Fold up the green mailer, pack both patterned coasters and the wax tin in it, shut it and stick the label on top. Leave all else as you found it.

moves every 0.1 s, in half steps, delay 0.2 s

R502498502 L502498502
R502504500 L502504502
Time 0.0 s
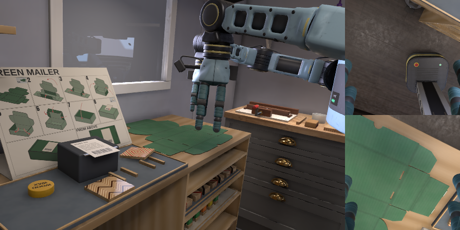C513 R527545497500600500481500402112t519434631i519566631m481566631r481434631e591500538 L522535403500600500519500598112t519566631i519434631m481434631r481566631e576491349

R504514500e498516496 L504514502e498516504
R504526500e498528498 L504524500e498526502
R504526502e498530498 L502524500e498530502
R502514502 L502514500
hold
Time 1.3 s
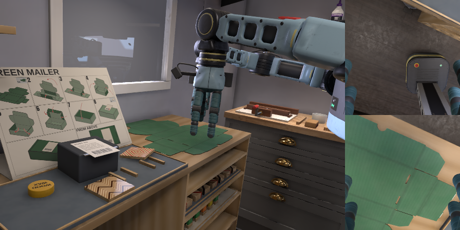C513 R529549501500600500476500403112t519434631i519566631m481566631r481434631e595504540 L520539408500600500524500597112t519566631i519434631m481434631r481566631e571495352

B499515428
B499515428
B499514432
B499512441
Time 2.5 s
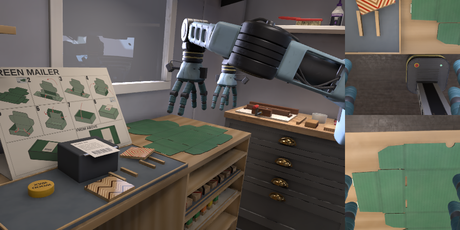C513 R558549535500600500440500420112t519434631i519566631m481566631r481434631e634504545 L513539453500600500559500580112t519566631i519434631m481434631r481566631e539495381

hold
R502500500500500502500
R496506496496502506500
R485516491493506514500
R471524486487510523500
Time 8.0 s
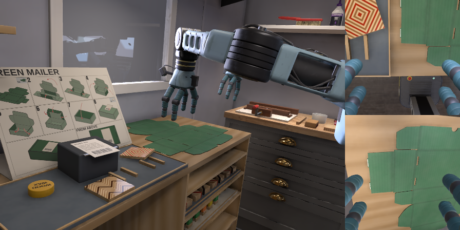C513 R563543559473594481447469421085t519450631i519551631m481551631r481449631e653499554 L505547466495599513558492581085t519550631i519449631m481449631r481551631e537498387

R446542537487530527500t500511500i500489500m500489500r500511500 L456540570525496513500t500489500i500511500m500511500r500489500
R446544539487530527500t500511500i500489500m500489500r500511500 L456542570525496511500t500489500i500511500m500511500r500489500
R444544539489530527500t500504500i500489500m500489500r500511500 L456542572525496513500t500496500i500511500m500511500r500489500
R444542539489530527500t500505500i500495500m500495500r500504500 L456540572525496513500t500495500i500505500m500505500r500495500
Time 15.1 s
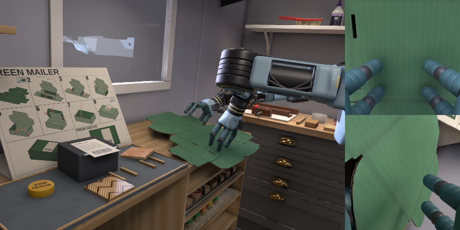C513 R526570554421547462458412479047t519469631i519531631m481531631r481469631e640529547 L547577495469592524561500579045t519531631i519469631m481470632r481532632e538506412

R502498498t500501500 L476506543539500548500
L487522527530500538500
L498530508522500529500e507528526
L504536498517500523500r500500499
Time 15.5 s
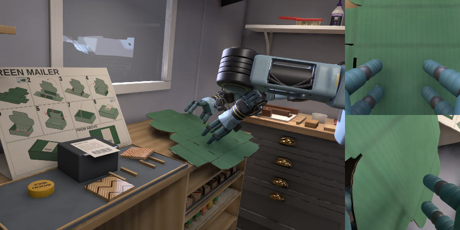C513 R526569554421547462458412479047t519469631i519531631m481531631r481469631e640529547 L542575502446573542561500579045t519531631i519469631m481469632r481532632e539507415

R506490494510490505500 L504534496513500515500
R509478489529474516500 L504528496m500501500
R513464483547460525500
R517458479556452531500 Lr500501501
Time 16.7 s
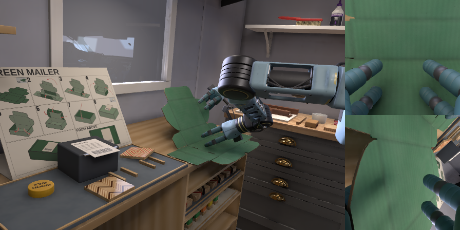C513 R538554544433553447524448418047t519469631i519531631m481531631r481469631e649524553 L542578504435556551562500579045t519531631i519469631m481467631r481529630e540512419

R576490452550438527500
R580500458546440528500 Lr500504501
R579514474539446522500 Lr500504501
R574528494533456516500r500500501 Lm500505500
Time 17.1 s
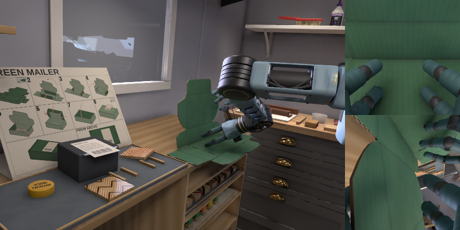C513 R551550534445561443560481422046t519469631i519531631m481531631r481469631e658522556 L542578504435556551562500579045t519531631i519469631m481468631r481530631e540512419

R571538510527466511500 L500522498m500506500r500504501
R569542516521474509500
R569540512516480505500 Lr500505501
R572536502
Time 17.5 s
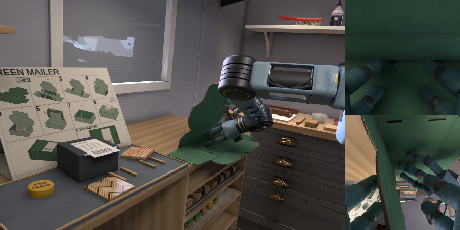C513 R563554533452566443578502437046t519469631i519531631m481531631r481469631e665522557 L542578504435556551562500579045t519531631i519469631m481468631r481530631e540512419

R565534482
R554534463t500500501
R531532446t500498500r500503499
R506526434t500498500r500507499 Lm500507499
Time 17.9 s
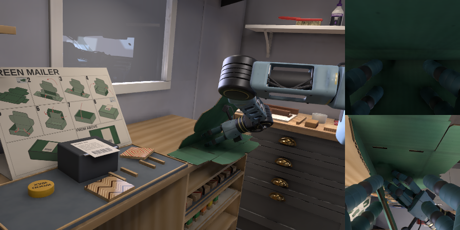C513 R576561532455569444582508444044t519471631i519531631m481531631r481465632e678523557 L542578504435556551561500579045t519531631i519469631m481468631r481530631e540512419

R491518438r500509499
R488510459r500511499 Lr500506501
R502504494500498500500r500509499
R530504530504496500500r500504499
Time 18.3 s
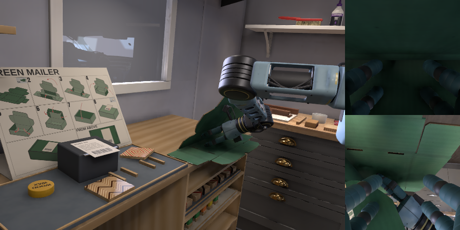C513 R579565524455569444582508444046t519469631i519531631m481531631r481465631e679524557 L542578504434556551562500579045t519531631i519469631m481468631r481530631e540512419

R549502545518490503500r500499500
R554498539536480506500
R545496516557468511500r500497501
R534496494573458512500
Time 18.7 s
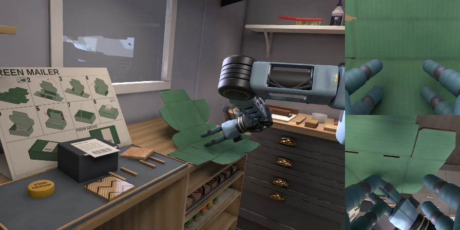C513 R582566526456571445584510446046t519469631i519531631m481531631r481472630e682523557 L542578503435556551562500579045t519531631i519469631m481469631r481531631e540512419

R522502469579448512500 L496522500489500489500m500508499
R513514445579440508500e458488506 L492524504476500469500
R505516444564448505500 L490524507472500463500
R500514464538468502500 L494524504478500471500m500507500
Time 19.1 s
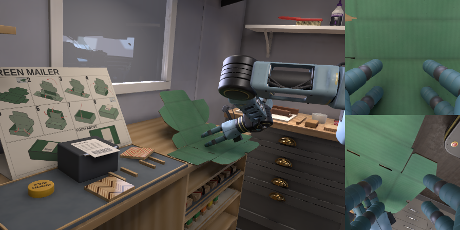C513 R589566526461586466591532475046t519469631i519531631m481531631r481469631e686520557 L542578504435557550562500579045t519531631i519469631m481468631r481531631e540512419

Lm500507500
hold
R500500500
Lr500505502
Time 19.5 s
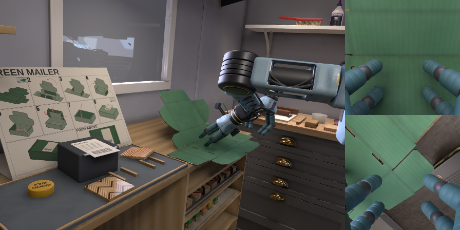C513 R590568520465592484593537507046t519469631i519531631m481531631r481469631e680519558 L541578504446573542562500579045t519531631i519469631m481469631r481532631e539509418

R497510480512486499500 L498526500491500488500
R495528444534462498500 L492526504476500471500
R491544408556438497500 L488528507464500456500
R490554386566426494500 L486530509459500448500m500507500
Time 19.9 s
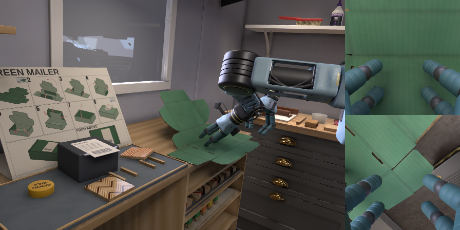C513 R590569519465592484593536509046t519469631i519531631m481531631r481469631e679519558 L541578504447574542562500579045t519531631i519469631m481469631r481531631e539509418

R488556380568424494500 L486532509459500446500
R490556380568424494500e324512437 L489532511459500448500
R493546402556438497500 L492530508468500458500
R497526440534460498500 L498528506481500477500m500504500r500503501
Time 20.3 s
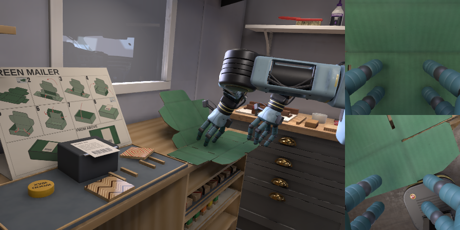C513 R588578499470595508577519560046t519469631i519531631m481531631r481469631e649524552 L539579506475595520562500579045t519531631i519469631m481471631r481533631e541509423

Lr500502501
R502502496 Lm500503501
L506522502500500502500r500501502
Lm500503501
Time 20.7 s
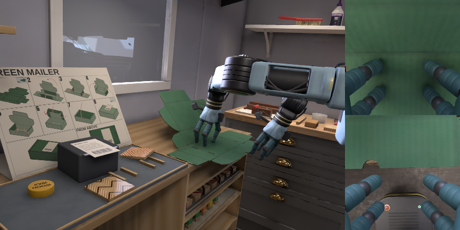C513 R587583489468593521561503579046t519469631i519531631m481531631r481469631e637524546 L538580506490599508562500579045t519531631i519469631m481471631r481533631e543511427

hold
Lr500502501
hold
R498502502 Lm500503501r500502501
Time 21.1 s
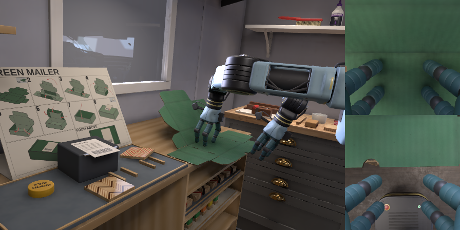C513 R588583489468593520561504579046t519469631i519531631m481531631r481469631e638524546 L538580506490599508562500579045t519531631i519469631m481470631r481532631e543511427

hold
hold
hold
R488532499511500509500
R476558497521500521500
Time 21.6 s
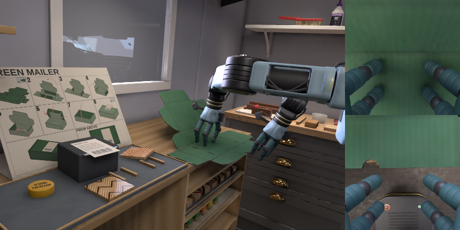C513 R587583490468593520561504579046t519469631i519531631m481531631r481469631e638524547 L538580506489599508562500579045t519531631i519469631m481470631r481531631e543511427

R466568498530500528500
R464552504528500529500 Lm500503500r500502501
R472514505521498523500
R484478507513498515500 Lm500502500r500501501
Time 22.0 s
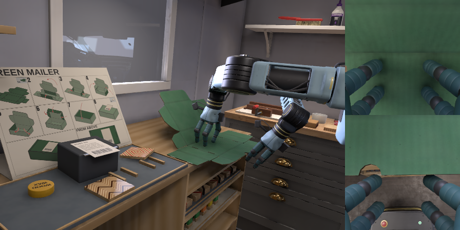C513 R583592490459586531561501579046t519469631i519531631m481531631r481469631e634527543 L538580506489599508562500579045t519531631i519469631m481469631r481531631e543511427

R492450506
R494438508
R489436513
R481436519498500498500t500500501
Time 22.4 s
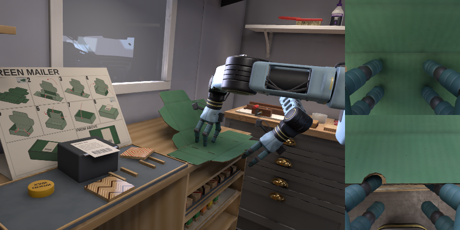C513 R580587491451579537561500580046t519469631i519531631m481531631r481469631e631526541 L538580506490599508562500579045t519531631i519469631m481469631r481531631e543511427

R471442526496500494500 Lm500502501
R466450534491500488500
R458460542489500485500
R454472547485500481500
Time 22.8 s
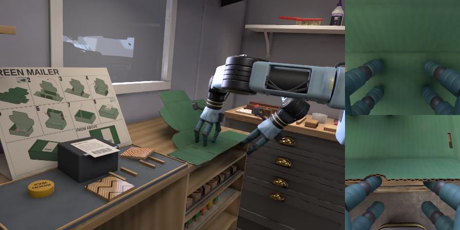C513 R577578494453581536561500580046t518469632i519531631m481531631r481469631e632522543 L538580506490599509562500579045t519531631i519469631m481469631r481531631e543511427

R451486551485500479500
R451502553483500477500t500500499
R455520551481500475500i500502501
R460530546481502477500t501501499i500502501
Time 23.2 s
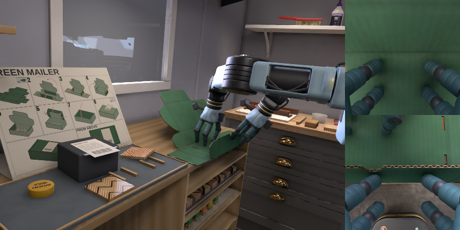C513 R570574501463588529561500580045t518468632i519529631m481531631r481469631e635518546 L538580506489599509562500579045t519531631i519469631m481469631r481531631e543511427

R474526531485502485500i500503501
R489514519494502494500t501502500 Lm500501501
R516486497506502508500 Lr500500501
R545454480515502521500i500505502
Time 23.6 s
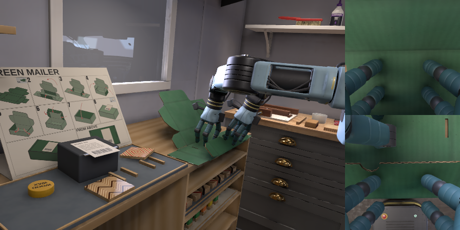C513 R565576506473594520560500580045t518468630i519529630m481531631r481469631e636518546 L538580506489599509562500579045t519531631i519469631m481470631r481532631e544511427

R567430480509508526500t501503501
R576422498495518522500i500503501 Lm500500501
R558434539469534512500i500501500
R538452574442546503500t500499500i500499499
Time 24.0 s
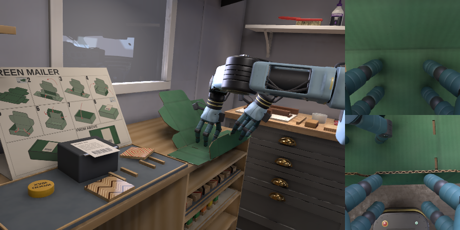C513 R573568504463589526562503578047t519470631i519533632m481531631r481469631e639516548 L539580506490599508562500579045t519531631i519469631m481470631r481531631e543511427

R523464599424554498500i500498499
R518468607416558499500 Lm500499501
R516468611414560499500
R514468611414560499500 Lm500500502
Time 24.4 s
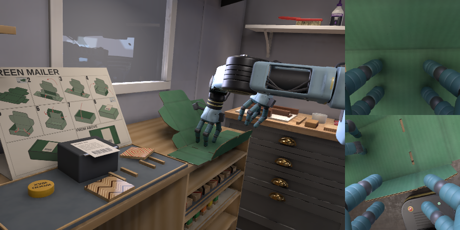C513 R580558518465594500582531548047t519469631i519532631m481531631r481469631e664516558 L539580506490599508562500579045t519531631i519469631m481469631r481531631e543511427

R514470609414560499500
R514472603420556498500
R510482572444540499500
R504490536 Lr500502502
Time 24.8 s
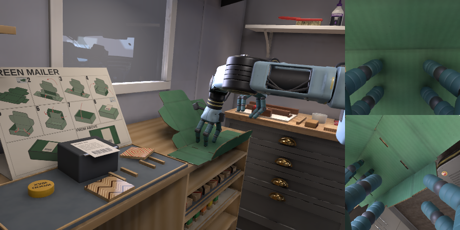C513 R583554534461587470591542503046t519469631i519532631m481531631r481469631e678517558 L539580506490599508562500579045t519531631i519469631m481469631r481530631e544511427

hold
hold
hold
Lr500503501
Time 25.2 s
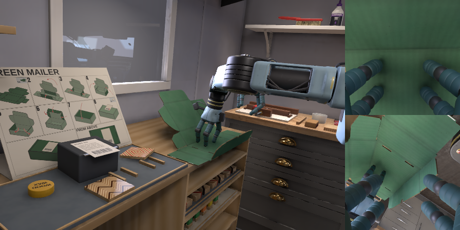C513 R584551540456580460590541483046t519469631i519532631m481531631r481469631e683518558 L539580506490599508562500579045t519531631i519469631m481469632r481530631e544511427

Lm500500501
R496502498
Lm500500501
R496502496 Lm500499500
Lm500499500
hold
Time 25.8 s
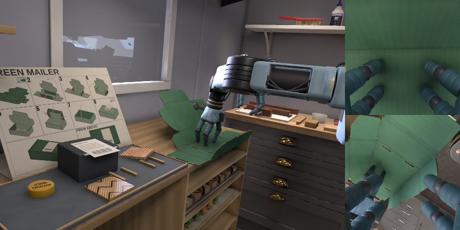C513 R584551540456580460590541483046t519469631i519532631m481531631r481469631e683518558 L539580506490599508562500579045t519531631i519469631m481469632r481530631e544511427

Lr500504501
hold
Rt500511500i500490501m500516500r500484500 Lm500500501
Ri500493502m500513501r500487501
Ri500493502m500516500r500484500 Lm500500501
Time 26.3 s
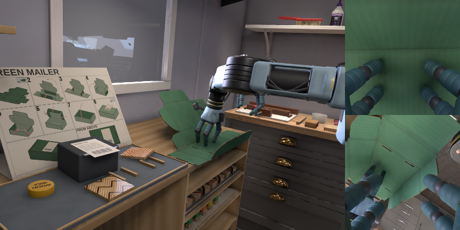C513 R584552540456580460590541483046t519469631i519531631m481532631r481469631e683518558 L539580506490599508562500579045t519531631i519469631m481469631r481530631e543511427

Ri500491501m500516498r500484498
Ri500490499m500516497r500484497 Lr500504502
Ri500489499m500515497r500484497
Ri500489498m500511498r500484496 Lr500505502
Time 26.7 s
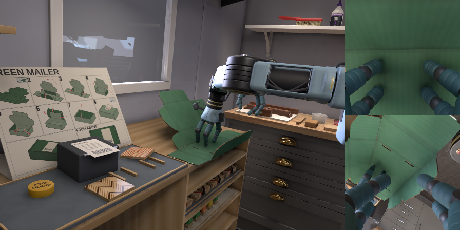C513 R584552540456580460590541483028t519480631i519523633m481548631r481453632e683518558 L539580506490599508562500579045t519531631i519469631m481469631r481531631e543511427

Ri500491499m500508499r500486496
Ri500494499m500507499r500488496
Rm500506499r500491497
Rm500506499r500493498
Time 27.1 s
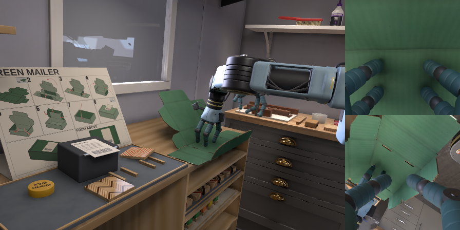C513 R584552540456580460590541483014t519480631i519510632m481563629r481433627e683518558 L539580506490599508562500579045t519531631i519469631m481469631r481531631e543511427

Rm500506498r500494498
Rm500506498r500494498 Lm500500502
Rm500506498r500494497
R490504503488508495500m500505498r500494497 L498522498507500510500
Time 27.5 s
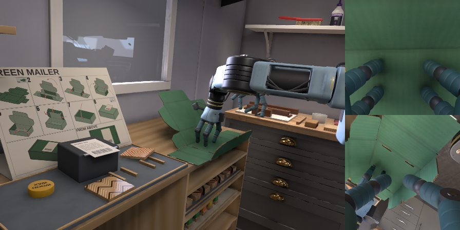C513 R584552540456580460590541483012t519480631i519508631m481569628r481425625e683518558 L539580506490599508562500579045t519531631i519469631m481469631r481531631e543511427

R474512507467522484500m500505498r500494497 L500520496515498521500
R459520512449534475500m500505498 L502518496524498533500r500506501
R451524515438540471500r500496498e446518501 L502518496528498539500
R449526515436542471500m500504499r500496498 L502520496530498538500r500505502
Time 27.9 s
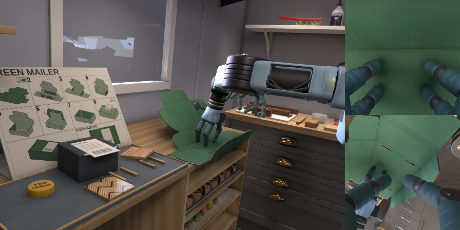C513 R583552540456579456590537476012t519480631i519508631m481575625r481419622e681519558 L539580506485598511561500579045t519531631i519469631m481469631r481531631e543510426

R449524517436542471500m500504498r500496497 L502520496530498538500
R451526517436542469500m500505498r500496497 L500522498526498531500m500499501
R451526515436542469500m500504497r500496497 L498522498515498519500
R449526513440542471500m500503498 L496524500
